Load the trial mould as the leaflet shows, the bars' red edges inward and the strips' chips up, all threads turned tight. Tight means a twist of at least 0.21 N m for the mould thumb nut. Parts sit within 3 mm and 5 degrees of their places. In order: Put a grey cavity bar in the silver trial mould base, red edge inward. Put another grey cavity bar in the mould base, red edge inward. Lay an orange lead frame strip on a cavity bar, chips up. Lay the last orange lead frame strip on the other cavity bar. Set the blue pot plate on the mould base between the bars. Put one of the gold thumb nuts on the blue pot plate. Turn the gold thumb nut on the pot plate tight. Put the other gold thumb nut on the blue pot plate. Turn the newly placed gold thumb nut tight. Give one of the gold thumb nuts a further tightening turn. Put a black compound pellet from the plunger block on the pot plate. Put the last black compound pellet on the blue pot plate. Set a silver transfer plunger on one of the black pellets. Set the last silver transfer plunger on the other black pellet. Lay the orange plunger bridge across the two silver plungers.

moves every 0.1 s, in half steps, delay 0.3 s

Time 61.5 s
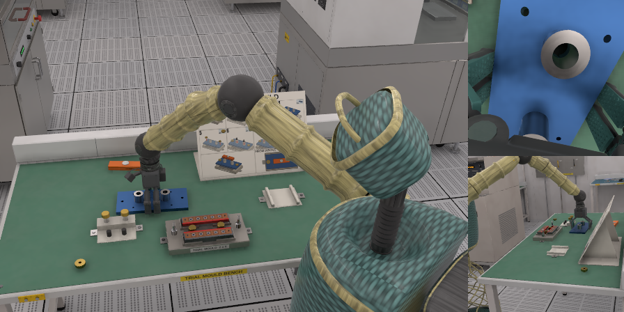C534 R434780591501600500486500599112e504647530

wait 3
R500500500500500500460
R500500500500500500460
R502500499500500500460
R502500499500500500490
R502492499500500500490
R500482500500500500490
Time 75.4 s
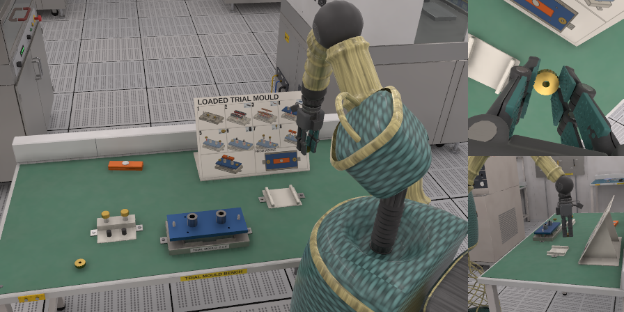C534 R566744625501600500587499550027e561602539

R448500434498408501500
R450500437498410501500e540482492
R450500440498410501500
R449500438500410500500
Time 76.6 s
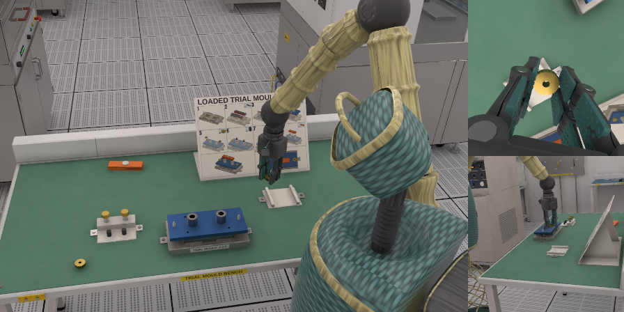C534 R531745583500600501416500554027e583591533

R441510426497412499500
R442520428498416501500e479522526
R446532430498424501500e465526526
R462536451498446501500
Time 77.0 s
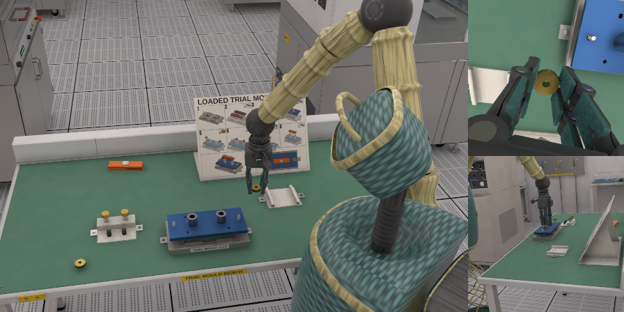C534 R519746569500600501401500488027e585593537

R482536476498470501500
R494522492498488501500
R501508497
R501500497500500500500
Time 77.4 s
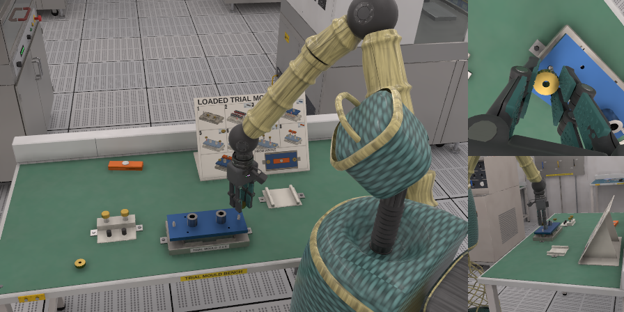C534 R508751556501600501421501438027e579598542

hold
hold
hold
R501500502
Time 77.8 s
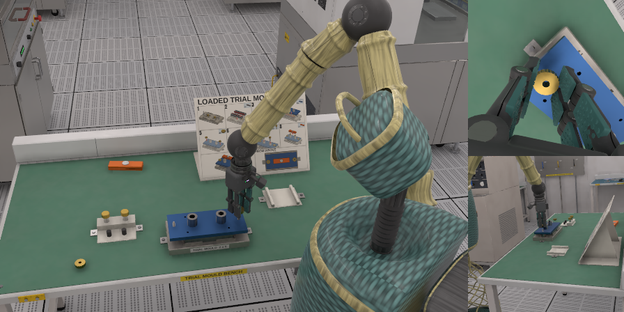C534 R508754554500600500425500434027e577599544

hold
R501500502
hold
hold
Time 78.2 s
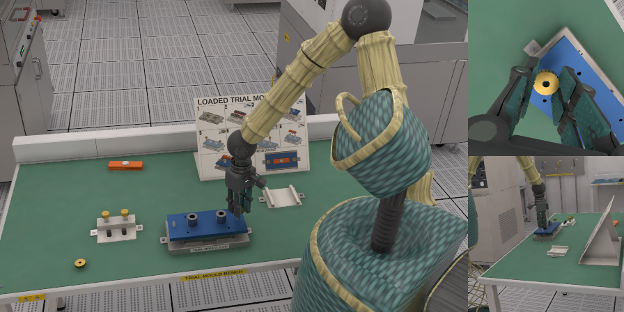C534 R508754555500600500425500434027e577599544

hold
R499506498
R499514498
R498518501
R500516500
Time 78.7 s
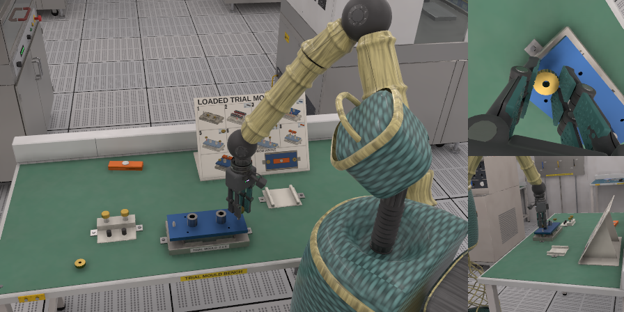C534 R508755555500600500425500434027e577600544

R500514500
R499514498
R499514498
R500512500
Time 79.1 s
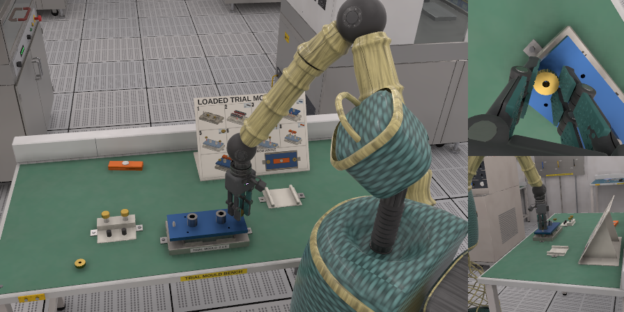C534 R508758555500600500425500434027e574601545

hold
hold
R500508500500550500500
R500508500500600500500
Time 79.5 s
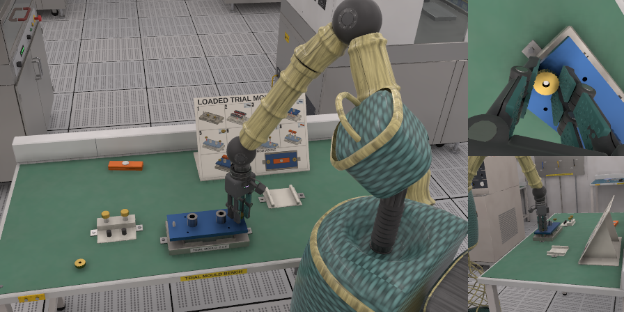C534 R507760555500600500425500434027e572602546

R500508500502620499500
R500508500502622499500e429482423
R500506500502622499500e430488424
R500506500501622497500
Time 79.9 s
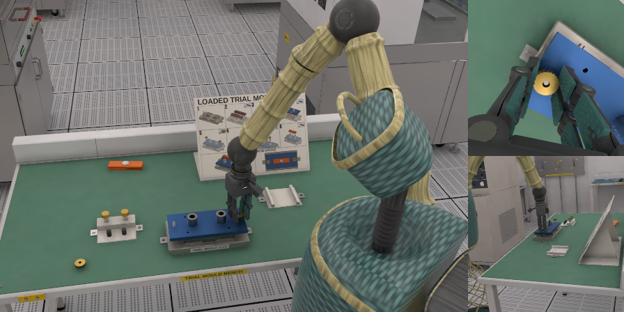C534 R508760555500600500407499464027e568600540

R500506500499622498500e437498432
R500506500502622499500
R498506501502622499500
R498506501501622497500
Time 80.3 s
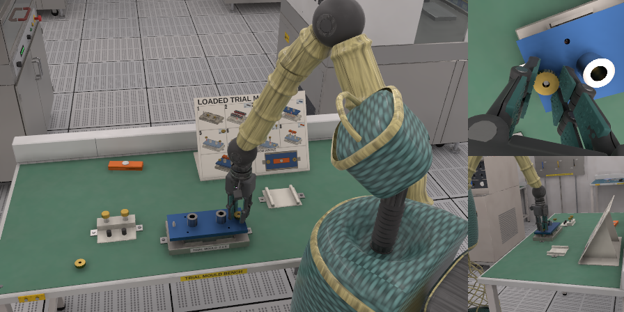C534 R508760555500600500413500550027e556597526

R498506501499622498500
R498506501500620500500
R498506501502612499500
R498506501502600499500e456518452
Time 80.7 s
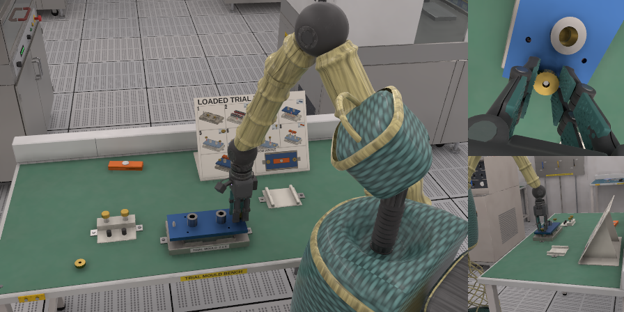C534 R508760555500600500485500599027e544597512

R498506501500596500500e478510481
R498506501500594500500e491506497
R498506501500594500500e498504504
R498506501500594500500e499504506
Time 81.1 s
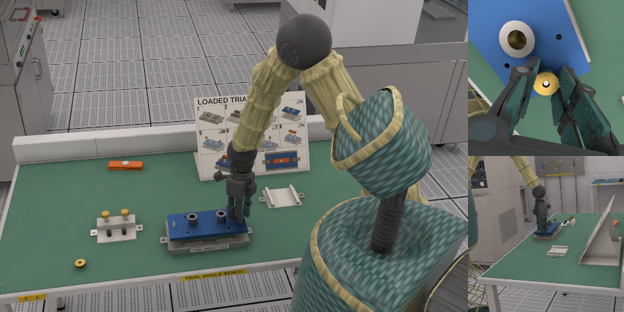C534 R508760555500600500562500578027e534599500

R498506501500596500500e500502507
R498506501498594501500e497502507
R498506501498594501500e500502507
R498506501500594500500e499502506
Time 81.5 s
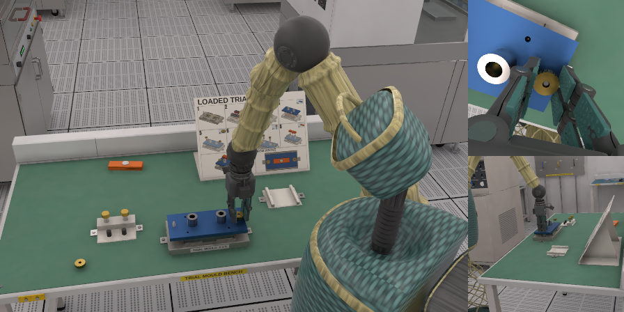C534 R508760555500600500598500521026e533599499

R498506501500594500500e500502507
R498504501500594500500e499502506
R498504501500594500500e499502506
R498504501500596500500e499502506
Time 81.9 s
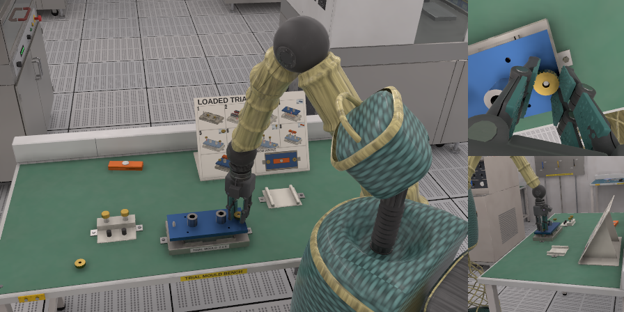C534 R508760555500600500589500454026e533600500

R498504501500596500500e498502504
R498504501500594500500e501502504
R498504501500594500500e499502503
R498504501501592502500e501502504
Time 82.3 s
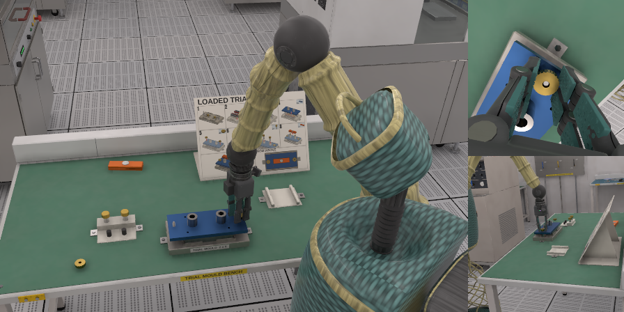C534 R508761555500600500539500408026e533599500

R498504501501562502500e500500507
R498504501500526500500
hold
hold
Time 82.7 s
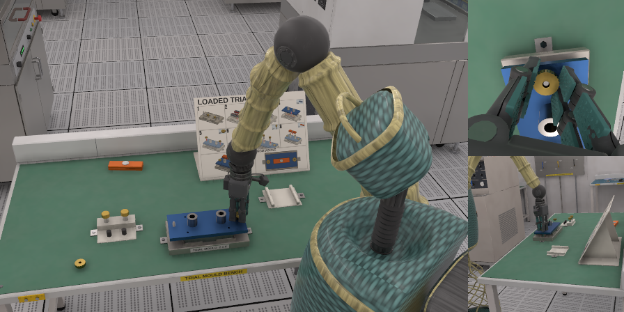C534 R508761555500600500472500404026e533599500

R498504501500502500510
R498504501500502500507
hold
hold
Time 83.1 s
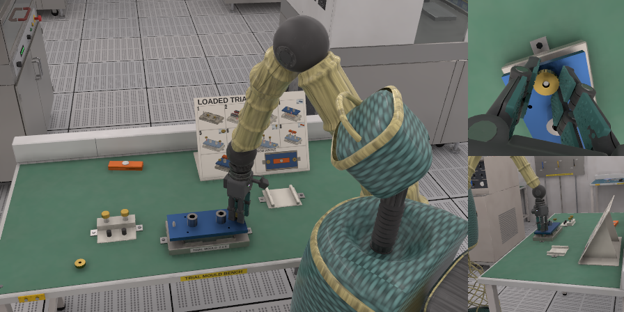C534 R508761555500600500461500408026e533599500

R502498499500482500500
R502500499500436500500
R500500500500396500500e555486564
R501500502500380500500
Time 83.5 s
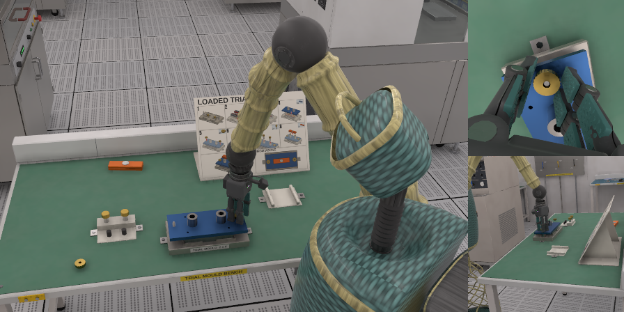C534 R507761555501600500460500408034e533600500

R501500502498380501500
R499500498500380500500
R499500498500380500500
R501500497500380500500
